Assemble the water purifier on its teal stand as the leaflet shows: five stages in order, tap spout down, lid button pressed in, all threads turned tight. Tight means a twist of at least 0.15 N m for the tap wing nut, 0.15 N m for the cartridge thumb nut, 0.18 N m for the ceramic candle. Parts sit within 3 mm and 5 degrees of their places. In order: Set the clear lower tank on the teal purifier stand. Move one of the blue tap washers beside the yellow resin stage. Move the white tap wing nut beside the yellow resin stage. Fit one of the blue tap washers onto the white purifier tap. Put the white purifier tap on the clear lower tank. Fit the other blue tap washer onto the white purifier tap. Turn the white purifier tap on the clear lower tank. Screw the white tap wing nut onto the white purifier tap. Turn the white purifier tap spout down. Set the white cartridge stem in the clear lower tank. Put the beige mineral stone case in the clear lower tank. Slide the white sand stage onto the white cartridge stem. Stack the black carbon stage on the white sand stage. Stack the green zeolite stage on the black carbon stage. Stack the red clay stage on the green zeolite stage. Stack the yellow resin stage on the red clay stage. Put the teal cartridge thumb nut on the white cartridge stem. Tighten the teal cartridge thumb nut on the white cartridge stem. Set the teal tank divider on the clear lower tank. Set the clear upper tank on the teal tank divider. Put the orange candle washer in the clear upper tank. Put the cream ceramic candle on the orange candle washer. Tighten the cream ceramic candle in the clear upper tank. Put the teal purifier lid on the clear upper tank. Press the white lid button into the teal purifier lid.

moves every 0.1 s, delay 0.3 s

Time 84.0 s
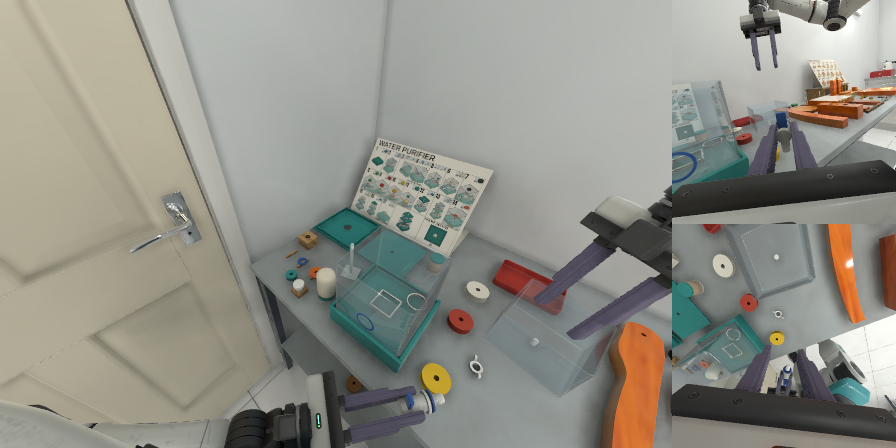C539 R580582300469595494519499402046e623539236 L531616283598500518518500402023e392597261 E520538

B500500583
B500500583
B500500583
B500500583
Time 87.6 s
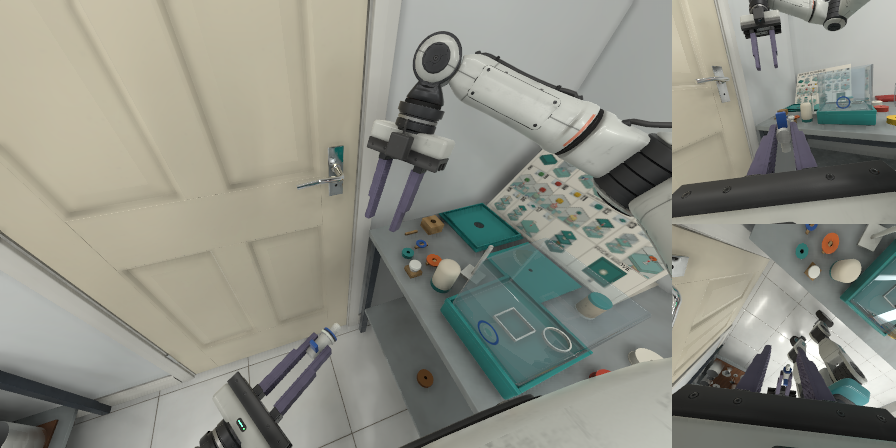C545 R510580339481595475580500440046e585537320 L486614293561500580580500439023e398595184 E478545

hold
hold
hold
hold
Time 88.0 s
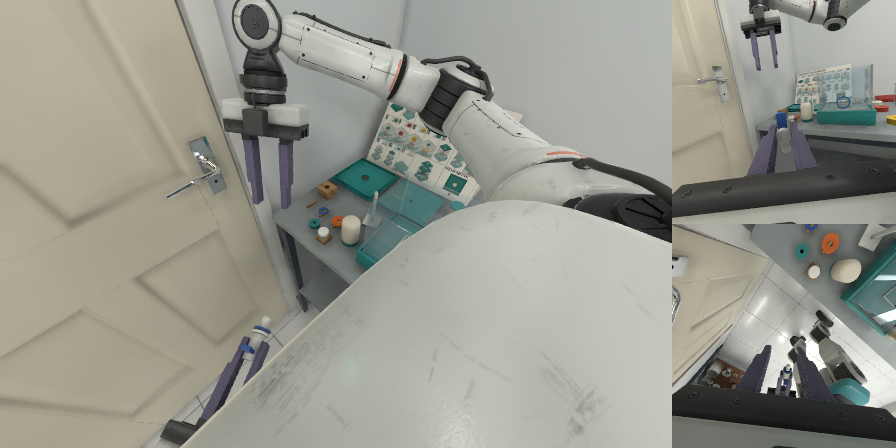C549 R464578335494595469598500479046e540536349 L460613283522500598598500478023e426593147 E453548

hold
hold
R504510512508501497500
R508522525517503493500
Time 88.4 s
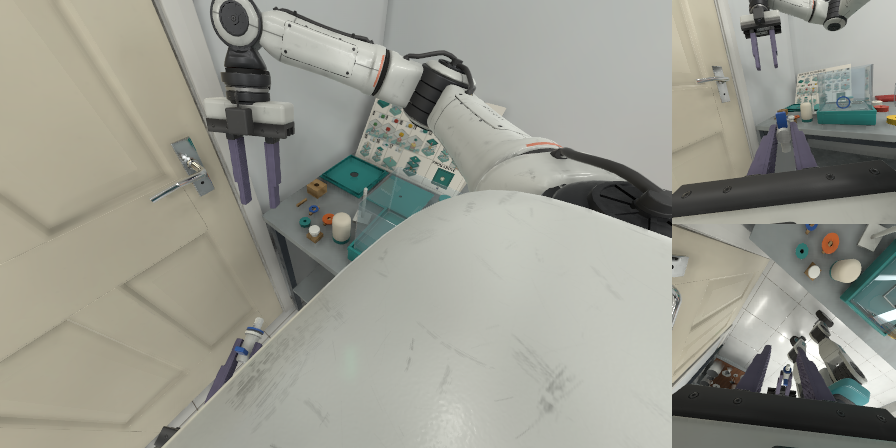C549 R461578334495595469598500481046e536536351 L459613282519500598598500481023e428593145 E451549

R510530534524504491500
R512533540528505490500
R514533542530505489500
R514533542531506489503
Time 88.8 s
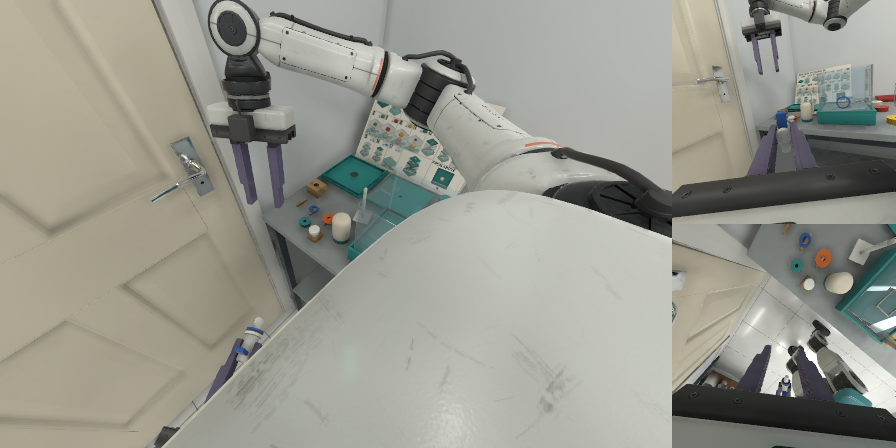C549 R462583339499598481598497479046e536536351 L459613282519500598598500481023e428593145 E451549

R514533543531506489500
R513532542531505488500e481509497
R514531542531505488500
R514529541531505489500
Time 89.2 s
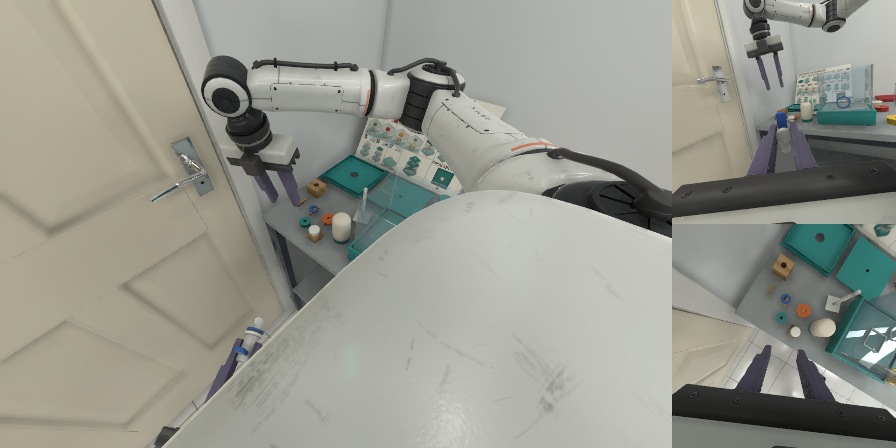C549 R467596355513598518595493471046e532538350 L459613282519500598598500481023e428593145 E451549

R514529540530506489500
R513528538530505489500
R512525533527504490500
R510522527522503492500
